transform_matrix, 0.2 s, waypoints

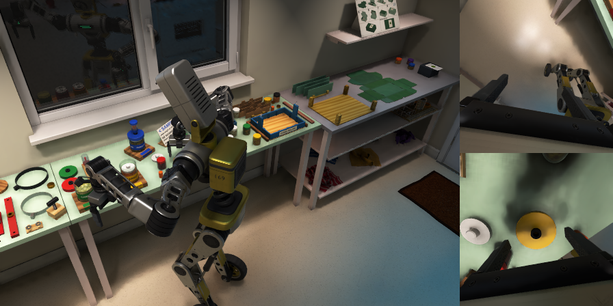R 328 -282 56, 0 1 -100, -92 -38 0, 110. L 222 413 335, 0 0 -100, 0 -100 0, 110. Base. Camera -498 1076 1307, 29 -73 -62, -93 -38 1
right matrix: 0.383 -0.924 -0.004 0.328 -0.924 -0.383 0.006 -0.282 -0.007 0.002 -1.000 0.056; gripper: 0.110
left matrix: 1.000 -0.001 0.000 0.222 -0.001 -1.000 0.002 0.413 0.000 -0.002 -1.000 0.335; gripper: 0.110
base: 0.000 0.000 0.000

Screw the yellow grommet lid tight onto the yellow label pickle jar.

right matrix: 0.382 -0.924 -0.004 0.328 -0.924 -0.382 0.005 -0.282 -0.007 0.002 -1.000 0.031
left matrix: 1.000 -0.001 0.000 0.221 -0.001 -1.000 0.002 0.413 0.000 -0.002 -1.000 0.335
